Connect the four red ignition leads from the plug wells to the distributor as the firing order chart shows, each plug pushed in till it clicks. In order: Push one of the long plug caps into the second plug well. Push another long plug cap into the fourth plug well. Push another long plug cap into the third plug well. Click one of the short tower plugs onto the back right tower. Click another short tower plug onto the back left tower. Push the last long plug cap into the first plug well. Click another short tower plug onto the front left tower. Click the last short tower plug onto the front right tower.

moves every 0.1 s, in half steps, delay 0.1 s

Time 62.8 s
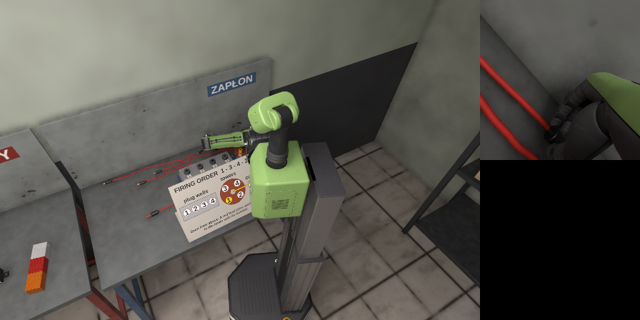C548 R463833574536590525465488593018t514529625i524562626m507562625r490540566e517758515

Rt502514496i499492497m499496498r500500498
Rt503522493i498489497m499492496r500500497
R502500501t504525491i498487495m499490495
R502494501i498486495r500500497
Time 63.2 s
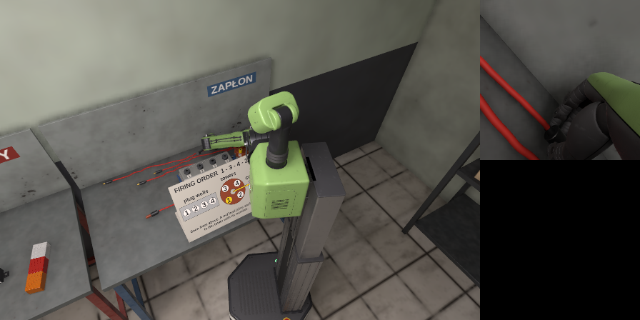C548 R463833574536590525465488593015t514531624i524561626m506562625r490541564e517758515

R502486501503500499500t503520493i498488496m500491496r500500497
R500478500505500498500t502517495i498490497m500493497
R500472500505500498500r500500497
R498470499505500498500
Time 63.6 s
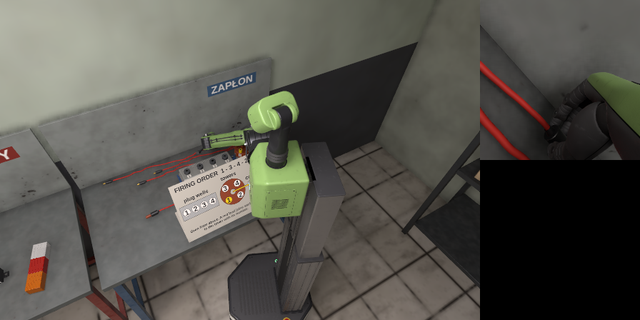C548 R464830575536589527465486593015t514531624i524561626m506561625r490541561e518757517

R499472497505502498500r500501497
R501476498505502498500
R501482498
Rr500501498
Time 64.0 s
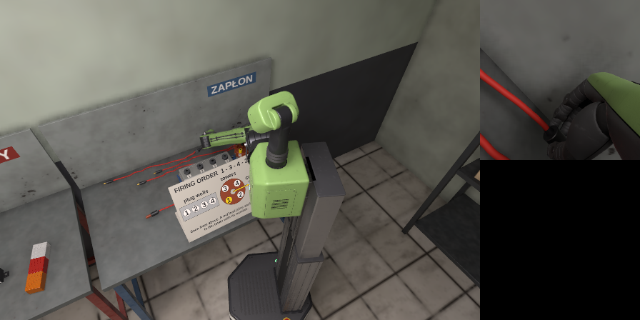C548 R464824575537588531466482592015t514531624i524561626m506561625r490541558e520754519

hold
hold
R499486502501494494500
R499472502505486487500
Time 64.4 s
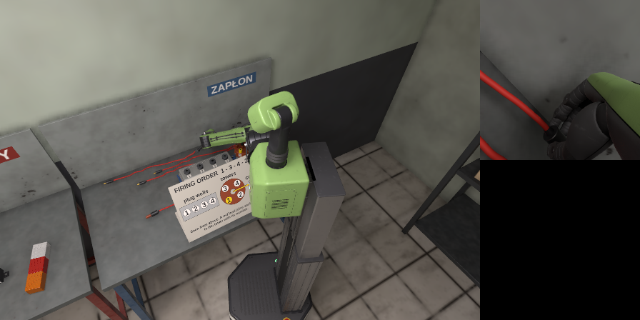C548 R464822575539587532464482591015t514531624i524561626m506561625r490542556e520753520

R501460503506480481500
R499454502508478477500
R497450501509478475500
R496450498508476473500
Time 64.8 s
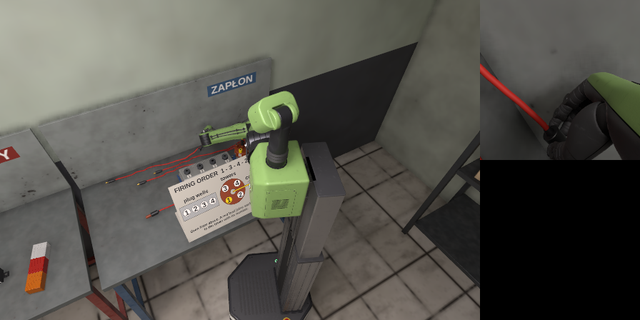C548 R464814576545579542449484585015t514531624i524561626m506561625r490542556e522749523

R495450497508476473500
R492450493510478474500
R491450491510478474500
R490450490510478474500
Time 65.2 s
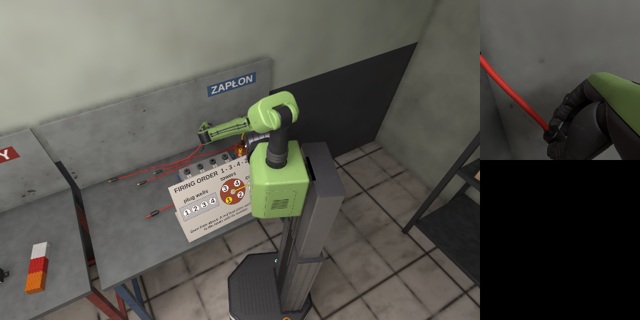C548 R462801575551564557430492571015t514531624i524561626m506561625r490542556e523741528

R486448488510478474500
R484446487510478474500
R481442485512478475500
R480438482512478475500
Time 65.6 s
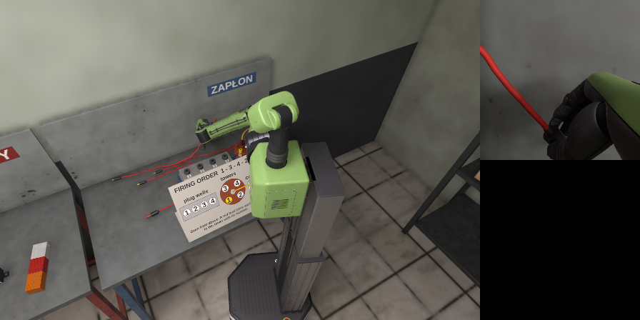C548 R459788573551548571418501558015t514531624i524561626m506561625r490542556e522733531

R477434480515478474500
R473430478515480474500
R469420478515482476500
R466412479519482478500
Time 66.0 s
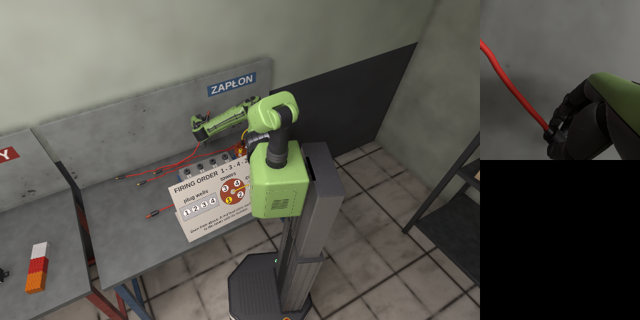C548 R453772569547530583412512545015t514531624i524561626m506561625r490542556e518725534

R467408477520482481500
R467406477520484484500i498489496m500494498r500501500
R466404479518488487500
R469404478518490492500
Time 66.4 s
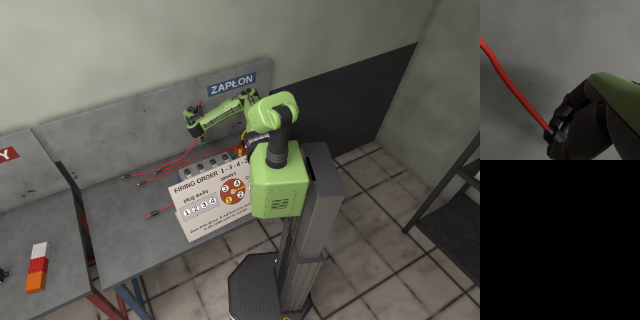C548 R446753565539513591409517537015t514531624i524561626m507561625r490543556e514717535

R470404479519490495500
R472402480518490496500
R473402478518490501500t503519494i498488496m499493497
R474402477517490502500t503521493i498487496m499492497
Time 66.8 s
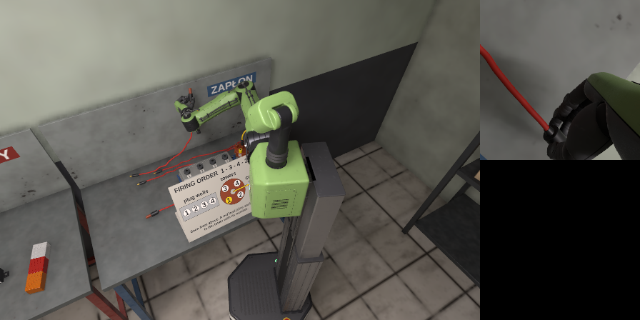C548 R438729560532498595406515531015t514531624i524561626m507561625r490543556e509705536

R475402475515490506500t503524491i498486495m499491496
R476402473516488509500
R476402473516486513500t503523492i497486495
R475402470515484515500
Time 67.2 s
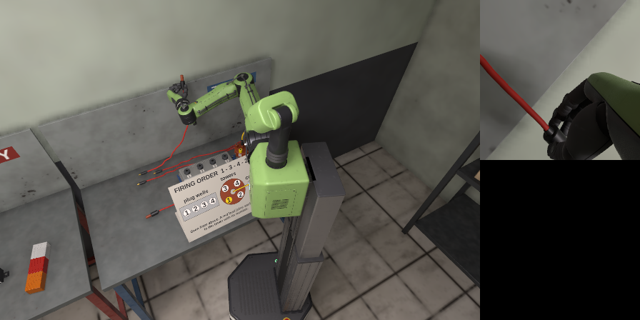C548 R433710555524490596404508525014t514531624i525561626m506561625r490543556e507697535

R474402468512482516500
R473404467511478517500
R471406466510476519500
R469408465507472520500
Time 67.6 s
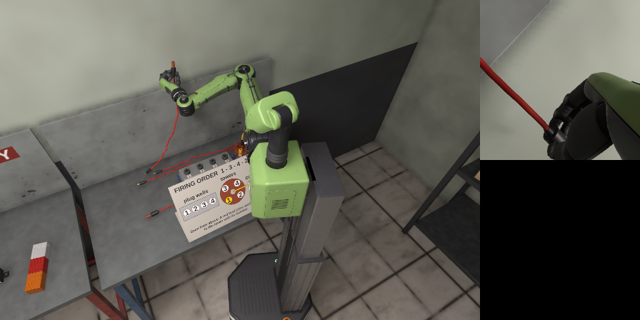C548 R427688549512484598401493511015t514531624i524561626m506561625r490543556e508686534

R467414464505470519500
R467418464505468519500
R467424464505468516500
R467430464501466514500
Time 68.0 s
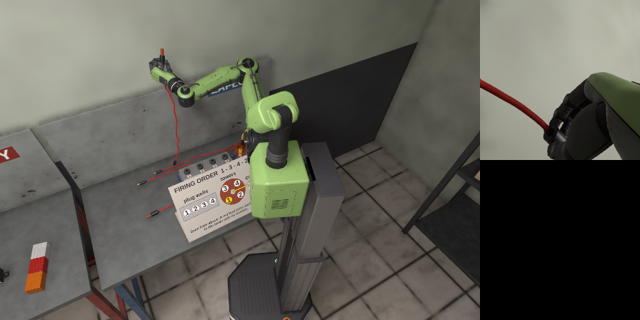C548 R419670541492481598403479488015t514531624i524561626m506561625r490543556e510677532

R469434465499466513500
R470438467500466512500
R470440467500464509500
R473446467501464507500
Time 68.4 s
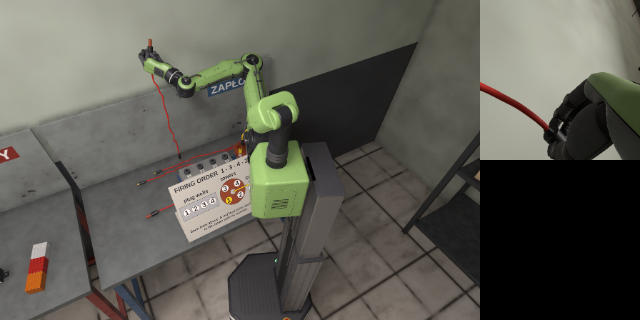C548 R411656534469479593412470464014t513531624i524561626m506561625r490543556e514672531

R477448467499464506500
R481452469499464506500
R485456469500462504500
R489458471498462504500
